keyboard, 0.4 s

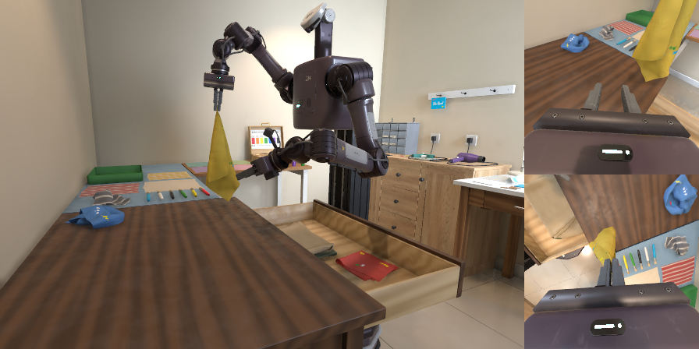R -171 -58 1136, -10 99 -1, -99 -10 -13, 2. L -59 165 936, -80 43 43, 47 -1 88, 36. Base. Camera 451, 0 17 99, 100 0 0

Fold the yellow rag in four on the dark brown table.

R> z3
